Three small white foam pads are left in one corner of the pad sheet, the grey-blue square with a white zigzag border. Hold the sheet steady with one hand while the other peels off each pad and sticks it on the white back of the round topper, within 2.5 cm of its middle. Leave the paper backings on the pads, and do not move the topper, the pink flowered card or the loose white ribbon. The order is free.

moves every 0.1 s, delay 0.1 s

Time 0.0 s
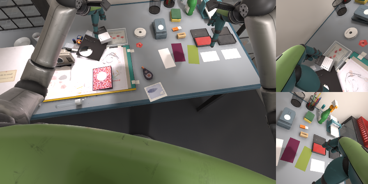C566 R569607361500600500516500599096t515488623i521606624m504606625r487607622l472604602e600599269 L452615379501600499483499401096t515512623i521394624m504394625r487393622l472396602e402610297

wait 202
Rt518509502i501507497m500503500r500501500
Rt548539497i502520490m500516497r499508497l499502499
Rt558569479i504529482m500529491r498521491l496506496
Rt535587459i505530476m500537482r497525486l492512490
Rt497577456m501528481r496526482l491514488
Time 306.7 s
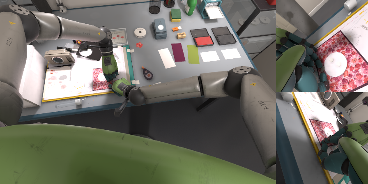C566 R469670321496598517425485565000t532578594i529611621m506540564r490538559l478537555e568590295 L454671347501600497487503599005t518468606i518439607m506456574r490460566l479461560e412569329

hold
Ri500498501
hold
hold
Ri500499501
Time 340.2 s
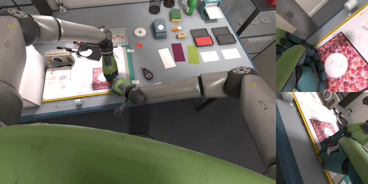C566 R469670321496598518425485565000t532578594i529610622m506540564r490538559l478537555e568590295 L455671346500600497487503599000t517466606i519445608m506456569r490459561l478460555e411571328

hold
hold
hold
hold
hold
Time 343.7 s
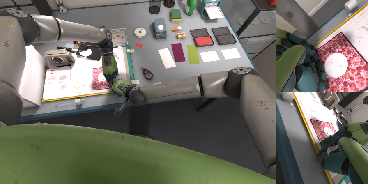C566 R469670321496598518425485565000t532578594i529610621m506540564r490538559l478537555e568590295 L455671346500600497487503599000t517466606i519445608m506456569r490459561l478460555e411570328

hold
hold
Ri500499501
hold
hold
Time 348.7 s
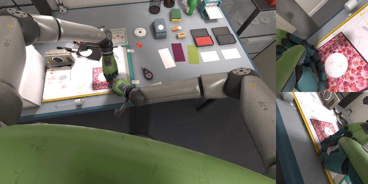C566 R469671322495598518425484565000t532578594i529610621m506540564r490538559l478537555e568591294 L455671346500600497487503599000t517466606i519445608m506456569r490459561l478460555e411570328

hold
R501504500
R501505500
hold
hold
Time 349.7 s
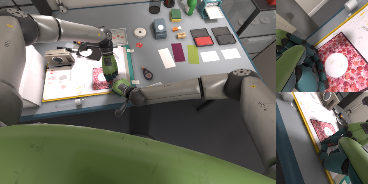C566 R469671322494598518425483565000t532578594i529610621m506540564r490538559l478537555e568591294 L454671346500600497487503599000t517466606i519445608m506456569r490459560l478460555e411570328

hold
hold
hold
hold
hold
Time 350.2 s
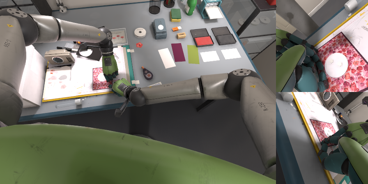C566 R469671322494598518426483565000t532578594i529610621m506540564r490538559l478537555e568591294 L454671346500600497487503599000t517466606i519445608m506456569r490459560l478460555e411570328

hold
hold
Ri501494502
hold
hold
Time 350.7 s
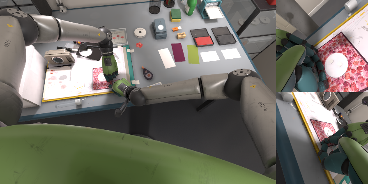C566 R469671322494598518426483565000t532578594i529610621m506540564r490538559l478537555e568591294 L454671346500600497487503599000t517466606i519445608m506456569r490459560l478460555e411570328

hold
hold
Ri500494501
L500500499
Ri500494502
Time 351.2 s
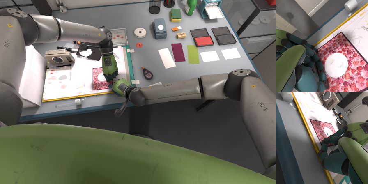C566 R469671322494598518426483565000t532578594i529610621m506540564r490538559l478537555e569591294 L455671346500600497487503599000t517466606i519445608m506456569r490459560l478460555e411570328

Lt500499499
Lt501498499i500501500
hold
L500500500
Li500502500
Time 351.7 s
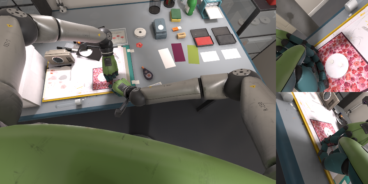C566 R469671322494598518426483565000t532578594i529610621m506540564r490538559l478537555e568591294 L455671346500600497487503599000t518465606i519447607m506456568r490459560l478460555e410570328

hold
Lt500498500m500500499l501500499
Ri500493503 Lt500497500i500502499
Lt500497499
Li500503499
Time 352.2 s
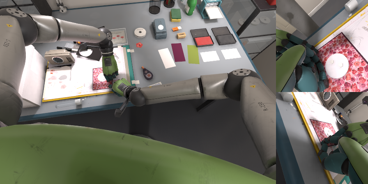C566 R469671322494598518426483565000t532578594i529610621m506540564r490538559l478537555e568591294 L455671346500600497487503599000t518464606i519447608m506456568r490459560l479460555e410570328

hold
Lt500497499m500500499r500499499
hold
Lt500496498
Ll500499499
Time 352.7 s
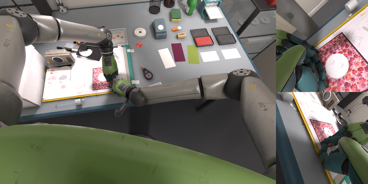C566 R469671322494598519426483565000t532578594i529610622m506540564r490538559l478537555e568591294 L455671346500600497487503599000t518464606i519448608m506456567r490458560l479460554e410570328

Ri500494502 Li501504498
Lm500500499r499500499
hold
hold
hold
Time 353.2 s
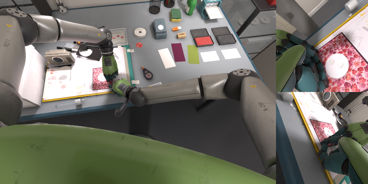C566 R469671322494598518426483565000t532578594i529610622m506540564r490538559l478537555e568591294 L455671346500600497487503599000t517464606i519448608m507456566r490458559l479459553e410570328

Ll500500499
Lm500499499r500499499
Ri500494501
Lt500497499i500501499m500500502r500501502l501500501
Lt500498500i499497500m500500506r500502504l500500503
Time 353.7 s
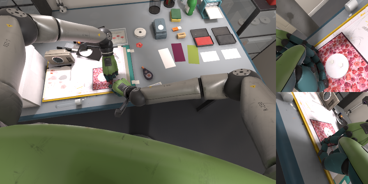C566 R469671322494598518426483565000t532578594i529610621m506540564r490538559l478537555e568591294 L455671346500600497487503599000t517464606i519448608m507455565r490458558l478459553e410570328

Ri500492502 Lt500499500i499495500m500500506r500503505l500501503
Ri500493502 Li499495500m500499504r500501506l500501503
Lm500500502
Ri500494503 Lt500503500i499497500m500500502r500500502l500500502
Li500498500r500500501
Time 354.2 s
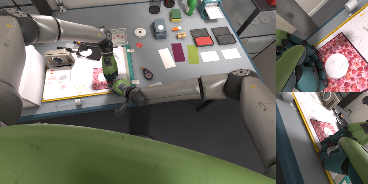C566 R469671322494598518426483565000t532578594i529610620m506540564r490538559l478537555e568591294 L455671346500600497487503599000t517463606i518442608m507455572r490460566l478460557e410570328

Ri500493503 Lt501505500i500497500l500500502
Ri500492503 Lt501504500m500501501
Lt500504501
Lt500500501l501501500
Ll501501500
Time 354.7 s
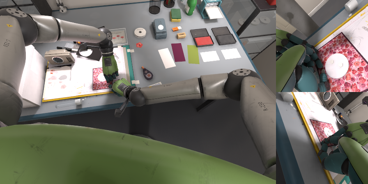C566 R469671322494598518426483565000t532578594i529610621m506540564r490538559l478537555e568591294 L455671346500600497487503599006t518469607i518439608m507456574r490460566l478460559e410570328

Lt500498500
Ll500500501
hold
hold
hold
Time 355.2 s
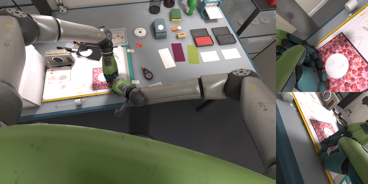C566 R469671322494598518426483565000t532578594i529610622m506540564r490538559l478537555e568591294 L455671346500600497487503599005t518467607i518439608m507456574r490460566l478461560e410570328

hold
hold
hold
hold
Ri501493502
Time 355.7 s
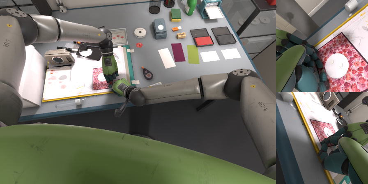C566 R469671322494598518426483565000t532578594i529610622m506540564r490538559l478537555e568591294 L455671346500600497487503599005t518467607i518439608m507456574r490460566l478461560e410570328

hold
hold
hold
Ri500493502
hold
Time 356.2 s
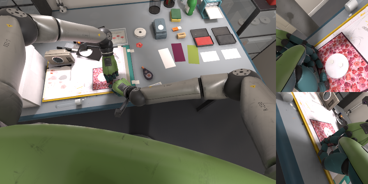C566 R469671322494598519426483565000t532578594i529610621m506540564r490538559l478537555e568591294 L455671346500600497487503599005t518467607i518439608m507456574r490460566l478461560e410570328

hold
hold
hold
hold
hold
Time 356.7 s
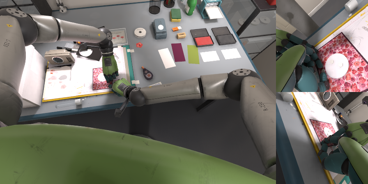C566 R469671322494598518426483565000t532578594i529610621m506540564r490538559l478537555e568591294 L455671346500600497487503599005t518467607i518439608m507456574r490460566l478461560e410570328

hold
hold
Ri500493503
hold
hold
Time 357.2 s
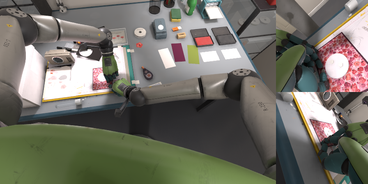C566 R469671322494598518426483565000t532578594i529610621m506540564r490538559l478537555e568591294 L455671346500600497487503599005t518467607i518439608m507456574r490460566l478461560e410570328

hold
hold
hold
hold
hold
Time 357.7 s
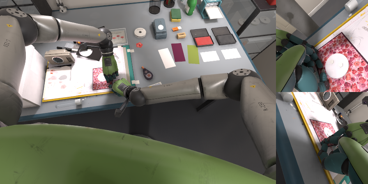C566 R469671322494598519426483565000t532578594i529610622m506540564r490538559l478537555e568591294 L455671346500600497487503599005t518467607i518439608m507456574r490460566l478461560e410570328

hold
hold
Ri500494502
hold
hold
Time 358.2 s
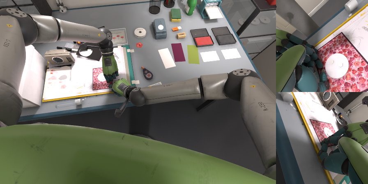C566 R469671322494598519426483565000t532578594i529610622m506540564r490538559l478537555e568591294 L455671346500600497487503599005t518467607i518439608m507456574r490460566l478461560e410570328

hold
hold
Ri500493501
hold
hold
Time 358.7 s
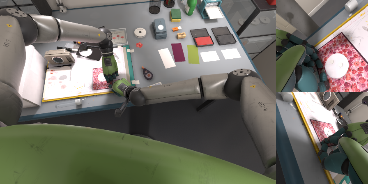C566 R469671322494598518426483565000t532578594i529610621m506540564r490538559l478537555e568591294 L455671346500600497487503599005t518467607i518439608m507456574r490460566l478461560e410570328

Ri499492502
hold
hold
Ri500492503
hold
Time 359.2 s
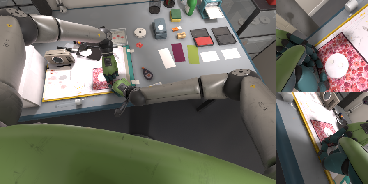C566 R469671322494598518425483565000t532578594i528610620m506540564r490538559l478537555e568591294 L455671346500600497487503599005t518467607i518439608m507456574r490460566l478461560e410570328

hold
Ri500492503
hold
Ri500492503
Ri500492503
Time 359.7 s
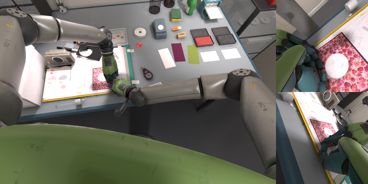C566 R469671322494598518425483565000t532578594i528610621m506540564r490538559l478537555e568591294 L455671346500600497487503599005t518467607i518439608m507456574r490460566l478461560e410570328

hold
Ri500493503
hold
hold
Ri501493503 L500500499
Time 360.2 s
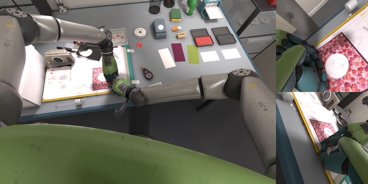C566 R469671322494598518425483565000t532578594i529610622m506540564r490538559l478537555e568591294 L455671346500600497487503599005t518467607i518439608m507456574r490460566l478461560e410570328

hold
hold
Ri500491502
hold
Ri500492502
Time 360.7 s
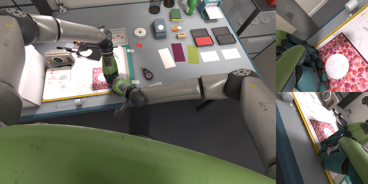C566 R469671322494598519426483565000t532578594i529609622m506540564r490538559l478537555e569591294 L455671346500600497487503599005t518467607i518439608m507456574r490460566l478461560e410570328

Ri500494502
hold
hold
hold
hold
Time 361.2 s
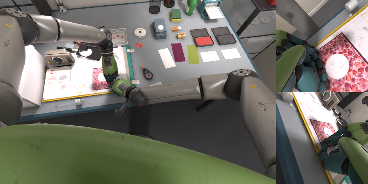C566 R469671322494598519426483565000t532578594i529610622m506540564r490538559l478537555e568591294 L455671346500600497487503599005t518467607i518439608m507456574r490460566l478461560e410570328

Ri500494502
hold
hold
hold
L500498500
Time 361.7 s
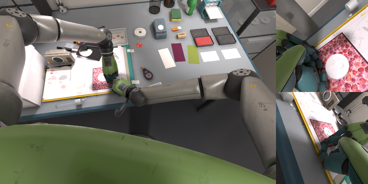C566 R469671322494598518426483565000t532578594i529610621m506540564r490538559l478537555e568591294 L455671346500600497487503599005t518467607i518439608m507456574r490460566l478461560e410570328

L500497501
L499498502498500501500
L499500503496500502500
L499500503495500503500
Ri500494501 L499500503495500503500
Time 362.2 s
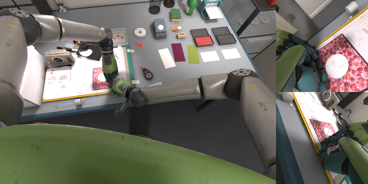C566 R469671322494598518426483565000t532578594i529610621m506540564r490538559l478537555e568591294 L454670346498600494487506599005t518467607i518439608m507456574r490460566l478461560e412571328

hold
L500500501499500500500
Ri500492502
Ri500494502 Lt499496500i500504500
Lt500499499i500501499r500499499l501500499
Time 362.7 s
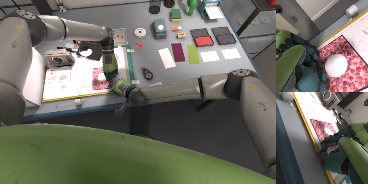C566 R469671322494598518426483565000t532578594i529610620m506540564r490538559l478537555e568591294 L454670347496599490487510599004t518467607i518439608m507456574r490460566l478461560e415572329

Li500502500r500499500l501500500
Ri500494503 Li500501500
Lm500500499r500500499l500500499
Ri500493503 Lt500497500i500502500m500500501r500501500l500501500
Ri500492503 Lt500499500m499500500r500500499l500500499
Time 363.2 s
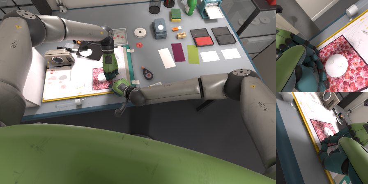C566 R469671322494598518425483565000t532578594i529610621m506540564r490538559l478537555e568591294 L454670347496599490487510599002t518466606i518442608m507457573r490460566l479461559e415572329

Lm499500501r500500501l500500501
Lr500499500l500499500
Li500501499m500500499r500500499l500500499
L500501500i500501500m501500500r500500499l501500500
Lt500499500i500501500m500500499l501500500
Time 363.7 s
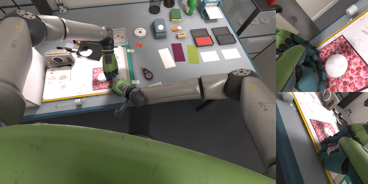C566 R469671322494598518426483565000t532578594i529610621m506540564r490538559l478537555e568591294 L454670347496599490487510599000t518465606i519443607m506457574r490460565l479461559e415572329

L500501500i500501500m500500499r500500499l500500499
L500501500t500498500i500499500m500500501r500500501l500500501
Li500499500
hold
hold
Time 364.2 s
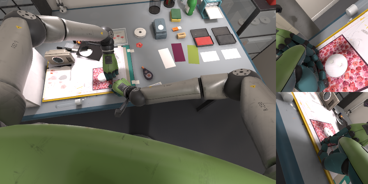C566 R469671322494598518426483565000t532578594i529610621m506540564r490538559l478537555e568591294 L454671347496599490487510599000t518463606i519443608m507457574r490460566l479461560e415572329

hold
hold
hold
hold
hold
